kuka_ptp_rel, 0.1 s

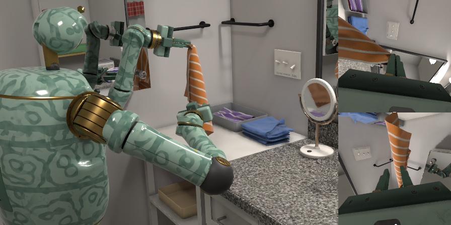R joints 54 45 -62 120 -3 -33 66, 556 -67 1099, 79 62 2, -60 77 -24, 30. L joints 68 -6 -15 103 39 -104 -53, 640 74 1305, 93 -28 -23, 20 -14 97, 2. Torso joints 334. Base. Camera -420 -1129 1508, 60 75 -28, 77 -63 -7

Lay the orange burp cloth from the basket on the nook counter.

R: PTP_REL {A1 1.47, A2 -1.01, A3 -0.70, A4 -0.27, A5 2.71, A6 -0.66, A7 0.11}
R: GRIP(27.0)
L: GRIP(0.2)
